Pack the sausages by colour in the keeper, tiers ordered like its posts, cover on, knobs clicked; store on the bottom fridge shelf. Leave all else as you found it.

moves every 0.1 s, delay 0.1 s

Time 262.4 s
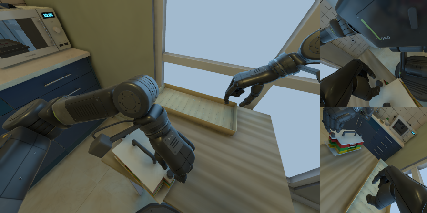C545 R570573327500600500405500532020t515523624i515571625m506543574r490541566l478539559e631543258 L509586274500600500422500562012t515472624i515434626m506458572r490460566l479461560e420565299 E497535

hold
Lt500495500i500506500m500499502
hold
Li500507500
Lt501496500i501507500
Lt500496500i501507500
Lt500496500i501507499
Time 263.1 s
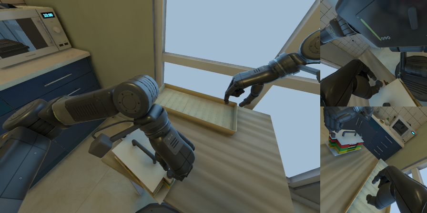C545 R570573327500600500405500532020t515523624i515571625m506543574r490541566l478539559e631543258 L509586274500600500422500562004t515467624i516441626m506456575r490460566l479461560e420565299 E497535

Lt500496500i501506499
Lt500496500
L499500499t500496500
L499502499t500495500i500501500
L499505499t500498500e497501499
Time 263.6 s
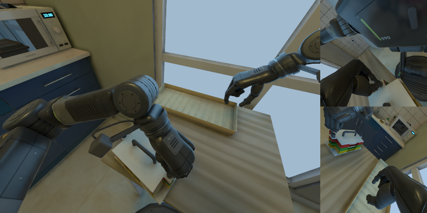C545 R570573327500600500405500532020t515523624i515571625m506543574r490541566l478539559e631543258 L509587274500600500422500562000t515462625i517449626m506456575r490460566l479461560e420565299 E497535

L499507499t501490496i502511496m500500498r500500499l500500499
L499507499t502479491i504522490m500500497r500500497l500500497
L498510499t504470485i506531483m500500497l501500497
L498513500t503474489i505526487m500500497r500500497
L499515501500500500500t503480492i503518492m500500497r500500497l501499498
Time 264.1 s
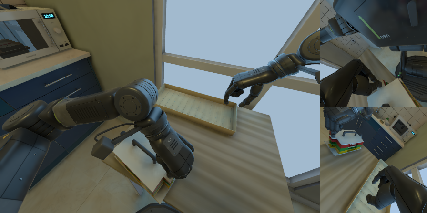C545 R570573328500600500405500532020t515523624i515571625m506543574r490541566l478539559e631543259 L509589275500600500422500562000t514460624i517452625m506456572r490460564l479461557e419566299 E497535

L499517501t502486495i502512495m500500497l500500498
L498518501t502491497i501505498r500499498l500499498
L498518501r500499500l500500499
L498518501t502489497i501505498m500500501l500500501
Lt502488497i501506498
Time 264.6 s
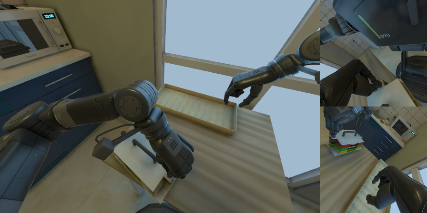C545 R571573328500600500405500532020t515523624i515571625m506543574r490541566l478539559e631543259 L510589275502600500421501562000t514462624i518454624m506456568r490459561l479460555e419567299 E497535

Lt502486496i501507497
Lt502485495i501509496
Lt503484495i502510496m500500499l500500499
Lt503482494i502511495r500500499
L497514501i502512495
